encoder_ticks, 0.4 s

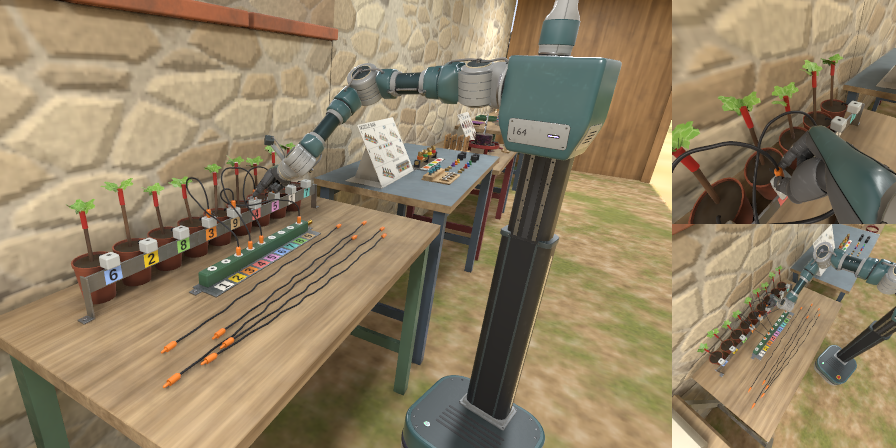R joints 71 84 -112 84 -148 69 4, 383 -703 158, 49 -48 -73, -71 -71 0, 1, tips 12 35 125, 16 57 126, 6 45 63, -10 43 56, -22 42 51. Torso joints 826. Base. Camera 1121 339 558, -68 -63 -37, -69 72 6
2854,3000,777,3002,366,2836,2089,1,12,35,125,16,57,126,6,45,63,-10,43,56,-22,42,51,826,0,0,2048

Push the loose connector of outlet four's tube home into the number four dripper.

2851,2999,776,3000,366,2834,2092,0,18,64,113,22,29,113,6,45,63,-10,43,57,-21,41,51,826,0,0,2048
